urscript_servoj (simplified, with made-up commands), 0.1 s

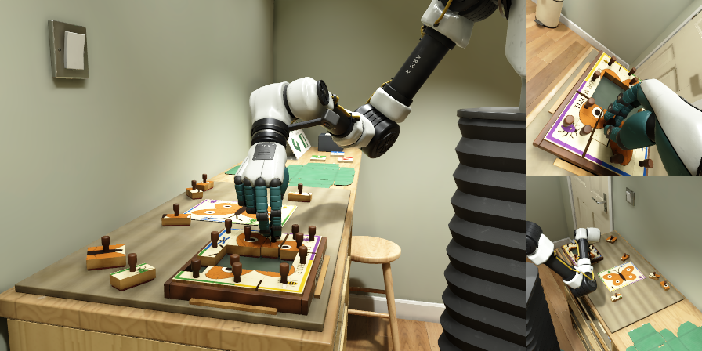R joints 4 32 109 50 -72 -19, 452 -298 60, 2 8 -100, 86 50 5, 3, tips 15 38 124, 24 57 126, 6 55 124, -10 43 56, -22 42 51. Torso joints 436. Base. Camera 970 163 277, -72 -67 -19, -68 73 1
servoj([0.0614, 0.5505, 1.8993, 0.8655, -1.2627, -0.3249])
rq_move(247)
set_thumb([0.015, 0.038, 0.124])
set_index([0.024, 0.057, 0.126])
set_middle([0.006, 0.055, 0.124])
set_ring([-0.010, 0.043, 0.056])
set_little([-0.022, 0.042, 0.051])
set_torso([0.436])
set_base([0.000, 0.000, 0.0000])

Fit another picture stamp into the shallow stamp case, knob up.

servoj([0.0590, 0.5480, 1.8947, 0.8638, -1.2576, -0.3297])
rq_move(255)
set_thumb([0.018, 0.049, 0.121])
set_index([0.022, 0.048, 0.123])
set_middle([0.006, 0.054, 0.123])
set_little([-0.021, 0.041, 0.051])
